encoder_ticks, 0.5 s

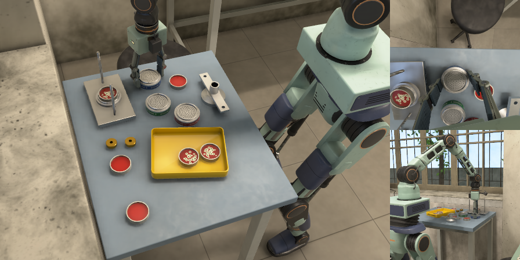R joints 20 50 -5 93 6 37 43, 519 -221 28, 0 -1 -100, -95 -31 0, 72. Torso joints 404. Base. Camera 733 699 929, -24 -58 -78, -95 32 5
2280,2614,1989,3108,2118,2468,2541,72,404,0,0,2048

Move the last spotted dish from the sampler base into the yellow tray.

2280,2612,1989,3109,2117,2469,2542,89,404,0,0,2048
